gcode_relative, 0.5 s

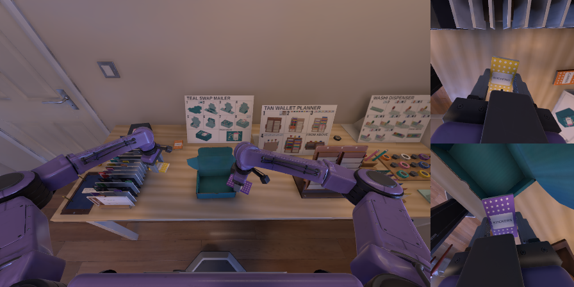R 430 -109 118, 0 0 -100, 89 -45 0, 57. L 541 294 89, 0 0 -100, 98 -19 0, 51. Base. Head 0 48. Camera 129 0 714, 67 0 -74, 0 -100 0

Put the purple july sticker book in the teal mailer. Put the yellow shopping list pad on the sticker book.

T1 G91 G1 X30.1 Y77.0 Z-27.2 A0.2 B0.2 C18.5 S51.2
T2 G91 G1 X0.0 Y0.0 Z0.0 A0.0 B0.0 C0.0 S46.3
